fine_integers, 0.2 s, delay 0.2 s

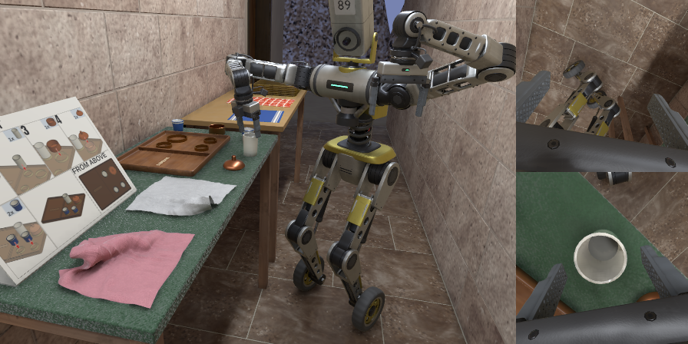R 366 -212 96, -21 0 -98, 0 100 0, 84. L 350 350 273, 0 0 -100, 71 -71 0, 110. Base. Camera 1247 798 480, -63 -68 -38, -74 67 1
36577,-21152,9567,-13,-29302,11,8359,35046,34996,27317,28994,12037,53,11000,0,0,0

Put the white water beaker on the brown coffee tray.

36058,-21143,6887,-10,-29317,7,8359,35046,35005,27312,28992,12038,53,11000,-15,2,-3
